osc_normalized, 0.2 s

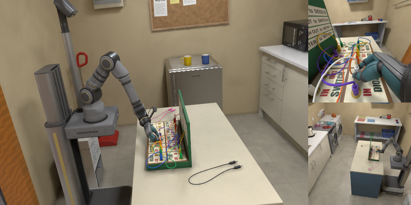R 441 -237 51, 69 -21 -69, -35 -93 -7, 1, tips 13 30 105, 15 49 106, 6 37 55. Base. Camera 453 -1464 756, -2 93 -37, 100 -2 -9

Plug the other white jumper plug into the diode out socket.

[-0.002, -0.007, 0.028, 0.024, 0.100, 0.001, 0.74, -0.008, -0.062, 0.011, -0.007, 0.064, 0.012, 0.000, -0.011, 0.024, 0.000, 0.000, 0.000]
